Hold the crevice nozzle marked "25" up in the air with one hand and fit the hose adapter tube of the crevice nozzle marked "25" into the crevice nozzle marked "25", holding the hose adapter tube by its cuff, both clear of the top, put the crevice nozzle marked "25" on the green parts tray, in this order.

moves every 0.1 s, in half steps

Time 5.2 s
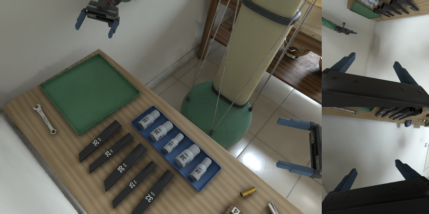C556 R448638420480507402598512481110e533661572 L582628312404507526474502404110e735629374

R500498503 L500496503
R503500497499500504500 L497498503503496500500
R508502491499498513500 L496500502510490501500
R516506477499498528500 L490506502523480502500
R526510462498496547500 L486512501538470502500
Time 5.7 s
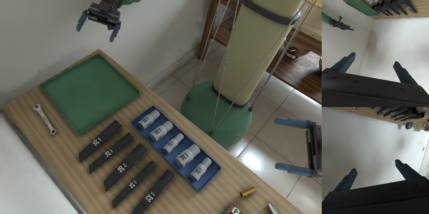C556 R450639416481504402595525482110e533662571 L580630311402504517483513402110e735630376

R539518441500496562500 L479520500551460503500
R549524425502498572500 L474524498561454504500
R554530414507498576500 L472530501570454504500
R556532411513500579486 L472532501574458505489
R559534408518500578500 L472536501575458506500
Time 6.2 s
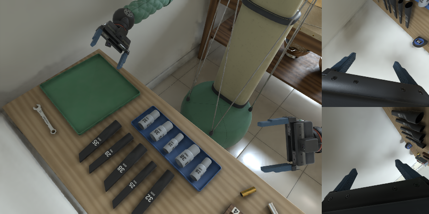C556 R462646397482498402565575486110e533666560 L574636311401501484513561422108e739630380

R559536411522500577474e504520430 L472538501575460506478
R556536411529500575500 L473538506577462507500
R559538411535500572487 L473538506576462509489e479472440
R558536412539498570500 L475540507574462510500
R558540412543496566488 L475540510576462512488
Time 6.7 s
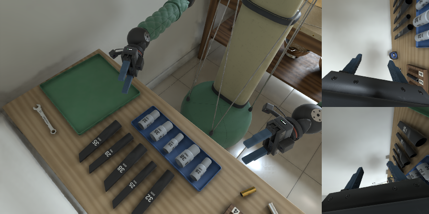C556 R477656373481512403504599511071e541672539 L567647310412515456524596485075e736622367

R554540414549494563500 L475540510574462513500
R555542412554492560487 L472538510573462515488
R554542417558490552500 L472538510572460516500
R554542417562488548500 L474538511570460518493
R557542416566484543500 L472540513570458520500
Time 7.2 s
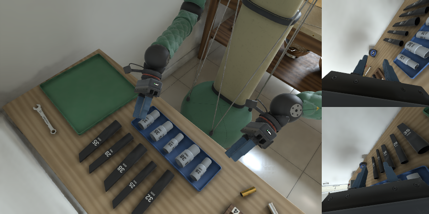C556 R491668349474545415454572552046e548674511 L560658312426537444502584554044e724636371

R555542421568482538500 L472538513568458523500
R553542424571482529500 L471536514568456526500
R547540430572482522500e450458355 L472536513567458528500
R541540440566482516500 L474534514564462531500
R530544449557484511500 L477528514560466532500
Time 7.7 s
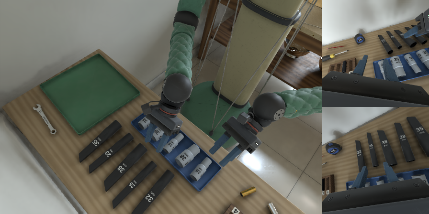C556 R505681328469583453430513570046e538666479 L552670315435556448457529585044e705656388

R518540465541490505500 L482520511547472529500
R510530474526494502500 L486514509535480524500
R504520487514496499500 L490506508523488516500
R500510494506498500500 L495502506512494508500
hold
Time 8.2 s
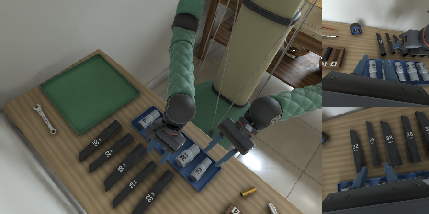C556 R506688322469589467427500568046e536660465 L549673316433557453443501582044e697663399

R499500501 L500498503
L500496503500500500500
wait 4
R499494504 L500496506
R499494507 L500494506
hold
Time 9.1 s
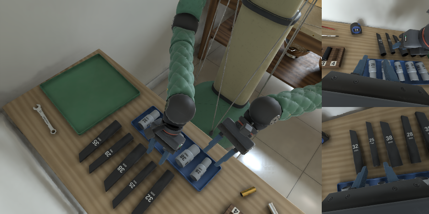C556 R506688323469589467427500568046e536660465 L549673317433558453443500582044e697663399

hold
hold
R496508499
R490522493
R481542488500502500500
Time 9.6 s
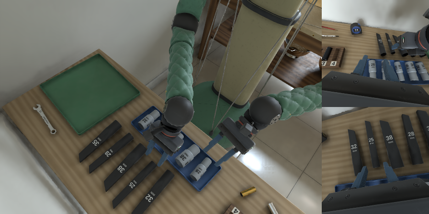C556 R505692322469589467427500569046e536660465 L549673317433558453443500582044e697663399

R478554483
R479554484
R484544485
R490530491
R496514496
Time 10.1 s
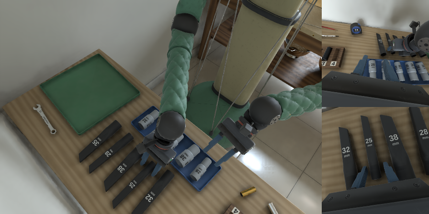C556 R500704317469589468428500569046e535658461 L549673317433558453443500582044e697663399

R497504500
hold
hold
R501498501
R501498501500500500460
R500496503500500500460
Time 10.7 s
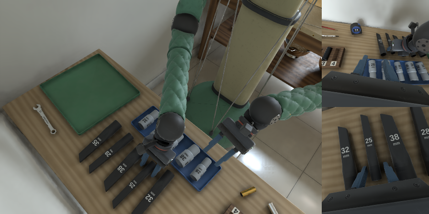C556 R500705317469589468428500569046e535658460 L549673317433558453443500582044e697663399

R500496503500500500460
R500496503500500500472
hold
R500486503
R500474503
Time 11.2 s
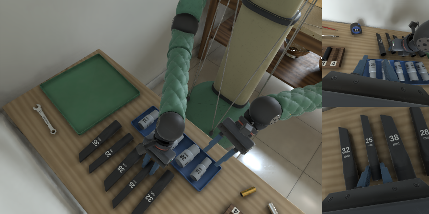C556 R500703317469589468428500569028e535658460 L549673317433558453443500582044e697663399

R499454504e488492492 L499496504
R498436509499500499500e483492495 L495496509
R491424519494496495500 L485498516501498499500
R485422532489492488500 L475502528504496496500
R479428551480486477500 L461506543508494491500
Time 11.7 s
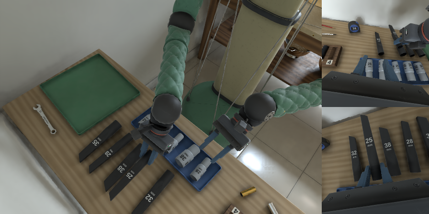C556 R499688320473589464426505567028e531659465 L546673320434559453442499581044e693665401

R475428564470478465500 L449508554512492487500
R470428575461472454500 L439512561516490482500
R470424578455468449500 L436520568519488479500
R473424575452466446500 L437528567517488478500
R478430566453464447500 L444536562517488478500
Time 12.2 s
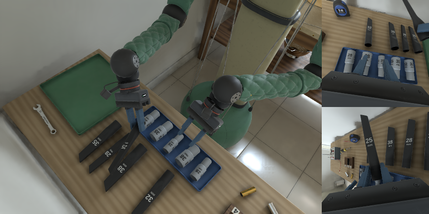C556 R491668340525569432426559533028e526665487 L530679336451576458434499575044e670672409

R488444549458470454500 L457540548516486479500
R493458534465476461500 L468544538516486482500
R500476518477484474500 L483536525513490485500
R502486507486490485500 L492526515509494490500
L500514506
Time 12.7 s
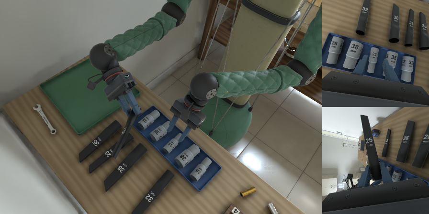C556 R490660346551543426441580506028e525666493 L523689344465586463427500569044e654674414

L503506503500498497500
R501498501
L500496500500500500500
R500498503499500499500
hold
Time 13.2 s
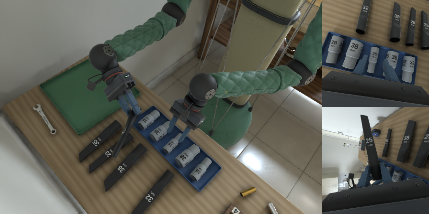C556 R490660346551543426441580505028e525666493 L523690344466586463427500568044e654674414

L501498501
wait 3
R501496501
R503498500 L503498500
R504498498
hold
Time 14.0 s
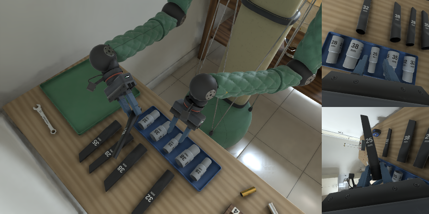C556 R490661346551542425441581505028e525666493 L524690344466586463427500568044e654674414

L501496501
hold
L500498500
L497508494
L495520488
L488536481
L483546477501500499500
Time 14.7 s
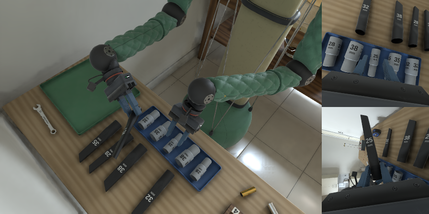C556 R490661346551542425441581505028e525666492 L522694341466586463427500568044e653674413

L482546478
L485536484
L490524491
L496512496
L500504500
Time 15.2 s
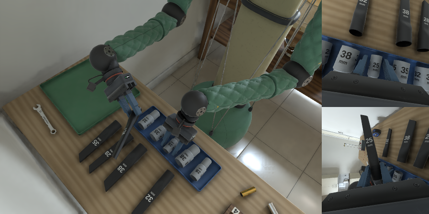C556 R490661346551542425441581505028e525666493 L518703337466587464427500568044e650673412

hold
hold
hold
L500498500500500500460
L500498500500500500460
L501496501500500500460
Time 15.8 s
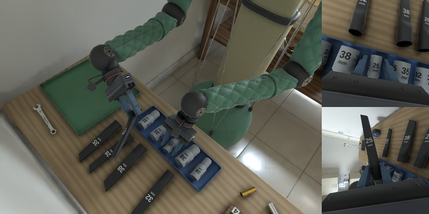C556 R490661346551542425441581505028e525666493 L518704337466587464427500568044e650673412

L503496503500500500460
L501496501500500500490
L501498501499500501490
L501492501499500501490
L501482501500500500500
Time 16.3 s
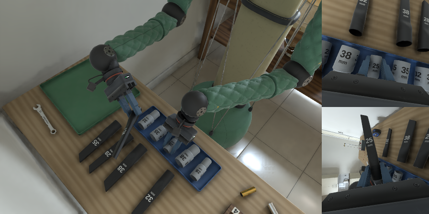C556 R490661346551542425441581505028e525666493 L518703337466586463427500568029e650673412

L500460500
L501438501500502500500
L500418503500512497500
L497404506500528497500
L495406509498546496500
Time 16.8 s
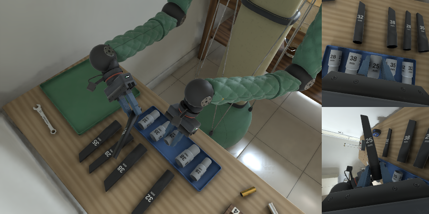C556 R490661346551542425441581505028e525666493 L518687337464587467434501575029e649672406

L494418516497562494500
L491436522496574496500
L487456529493580499500
L483472536490584502500
L480484544489584506500
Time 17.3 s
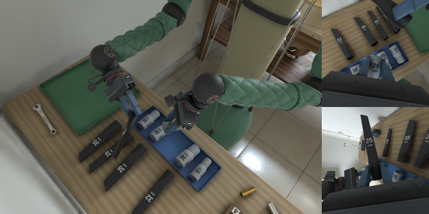C556 R490661346551543425441581505028e525666493 L514673345450586492499509600029e657664383

L478490548488582511500
L478490548485580516500
L479490551484580521500e513470444
L477490549483580525500e505472450
L477490552482578529500e501474457
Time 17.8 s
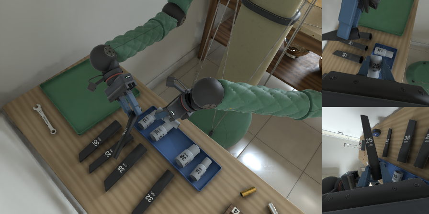C556 R490661346551543425441581505028e525667493 L509671356441579516557526578029e662656367

L477488549482574532500e497476462
L479490551479572535500e493480469
L479488551477572541500
L479488551478568545500
L480488549478564548500
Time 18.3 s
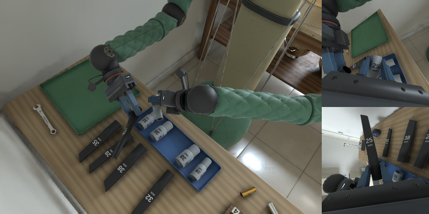C556 R490661346551543425441581505028e525666493 L503669369436563545575563519029e662651360

L478488548477562552500e475502501
L480486546477558555500e471508511
L482488541479550551500
L486490533484538542500
L488492519489526530500
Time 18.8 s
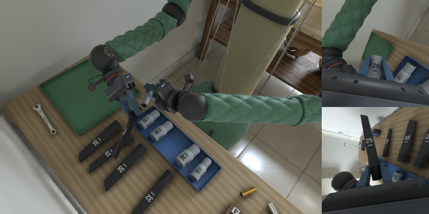C556 R490661346551543425441581505028e525666493 L498666379437545563542588479029e658653362

L492492503494514519500
L491492492
L492494485
L495494485
L497494489
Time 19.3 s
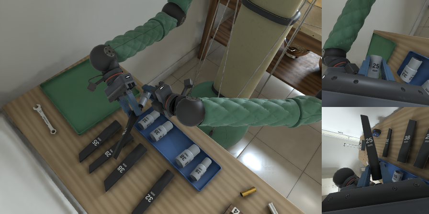C556 R490661346551543425441581505028e525666493 L496665376437543565536590476029e655653362

L497496494
L497496497
hold
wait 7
L499498501497500500500
L496498502497498500500
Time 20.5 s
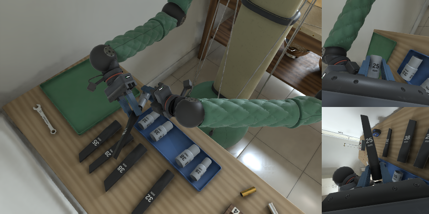C556 R490661346551543425441581505028e525666493 L496665375437543565536590475029e654652361

L496496499499498501500
L496496496
L497496492
L497494489
L496494486
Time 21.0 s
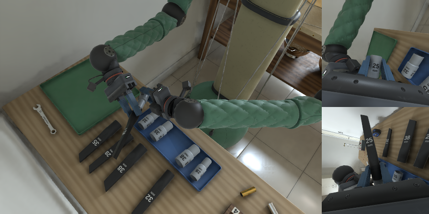C556 R490661346551543425441581505028e525666493 L494665373436543564536590475029e654652360

L495494485
L493496481
L495494479
L493494475
L492492474
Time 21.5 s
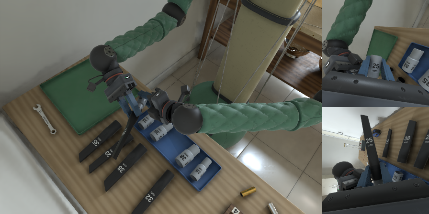C556 R490661345551542425441580505028e526666493 L493664368437543565535590475029e651651359

L491492471
L491492468
L493492475
L496494480
L495494482
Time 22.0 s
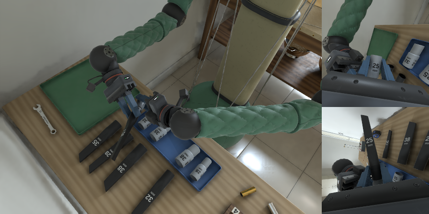C556 R489660344550542424441580505028e526666492 L492664364437543565535590475029e649650357

L496494486
L500494494
L503496506
L505498512
L505500515
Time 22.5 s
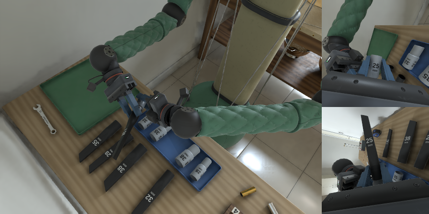C556 R490661346551542425441580505028e526666493 L492664366437543564536590475029e650650358

L503498511
L503498508
L502498507
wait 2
L502496504
L501496501497500500521
hold
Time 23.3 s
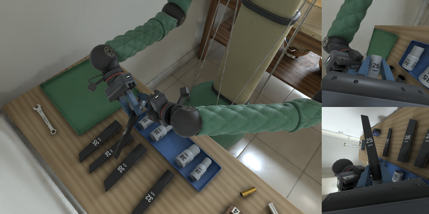C556 R490661346552542426441581505028e526666493 L492664366436543564536590475029e651650358

hold
hold
R500496503
L500498503500500500500
L500496500
L507492495
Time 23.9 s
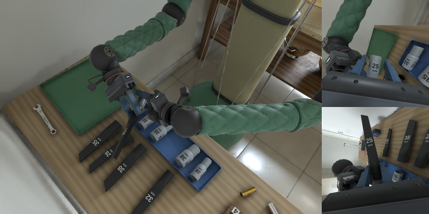C556 R490661346551543425441581505028e525666493 L493664366437543564536590475050e651650358

L516486485
L534476469
R499498504 L549464455500500500515
R491502516503500503500 L561458442
R482510529506502505500 L565452437500500500540
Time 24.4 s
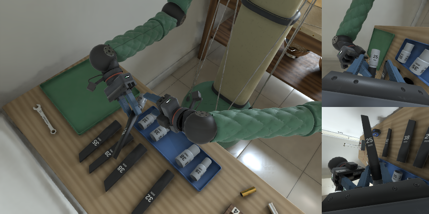C556 R489661347551543426441580506028e525666494 L502657356436543564536590475065e659647354

R466522550511508512500 L557460446500500500530
R451534569516514518500e483504549 L542468462500500500523
R438540587524520524500e478504563 L522480482
R427546599529522531500e473500572 L510488492
R422552607531524534500
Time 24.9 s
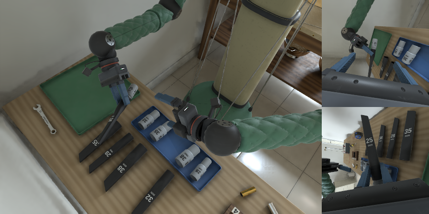C556 R476671365531564429429565527028e520667510 L511651347436543564536590475109e666643349

R423550606531524534500
R422552607531526534500
R423548606531526534500 L501498501
R426546603531526534500e487492553
R431542597531524534500e491492543
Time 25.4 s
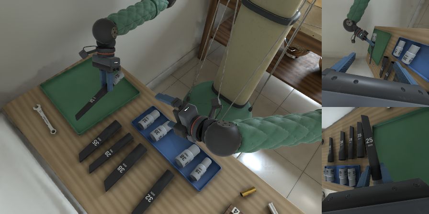C556 R458683389498584445424534556028e516666530 L512651347436543564536590475109e667643349

R443540581529522531500
R454540566526522528500
R467546548520516523500
R480544531514510515500
R491542516506506508500
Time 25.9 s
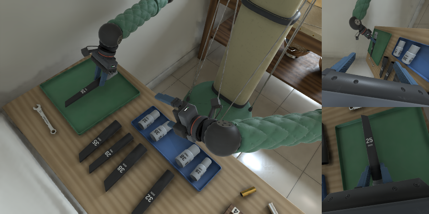C556 R444696408468589468431501573028e516665538 L511651347436543564536590475109e666643349

R497536506
R501528501
R501520501
R501512501
R501506501
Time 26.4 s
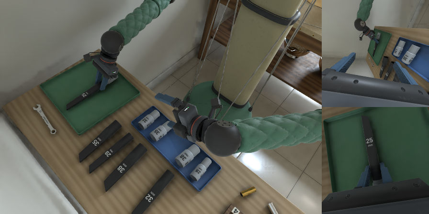C556 R444703408466589469432500574028e518666538 L512651347436543564536590475109e666643349

R501500501
hold
hold
R501498501500500500517
hold
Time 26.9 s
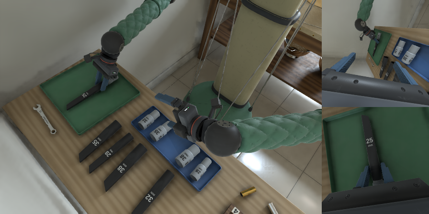C556 R444703408466589469432500574042e518666538 L512651347436543564536590475109e666643349

hold
hold
R500492503
R503482506
R508464510
R515444513499500501500
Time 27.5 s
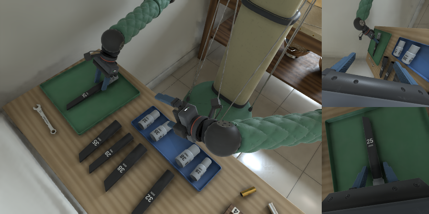C556 R445700409466589469432500574045e518666539 L512651347436543564536590475109e666643349

R518422516492500509522
R518408519483500519500
R516404518473500530540
R514410515467500537522
R510426509468500536524
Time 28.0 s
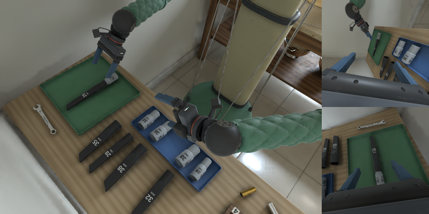C556 R449678413451575455432500574088e524665551 L512651347436543564536590475109e667643349

R507448507476500527500
R503470503485500516500
R501488501
hold
hold
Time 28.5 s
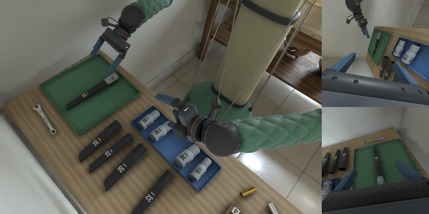C556 R450671413442562447433499574110e530666555 L511651347436543564536590475109e666643349

hold
hold
hold
hold
hold
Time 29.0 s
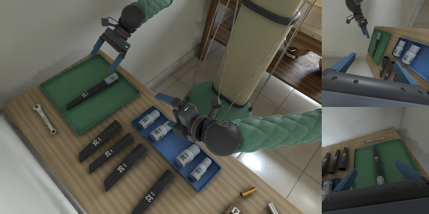C556 R450671413442562447433500574110e530666556 L512651347436543564536590475109e666643349

hold
hold
hold
hold
hold
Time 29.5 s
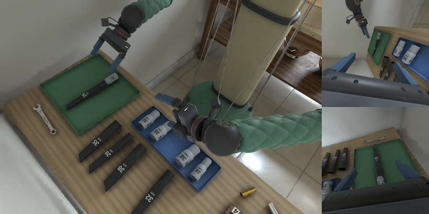C556 R450671413442562447433500574110e530666556 L511651347436543564536590475109e666643349

done
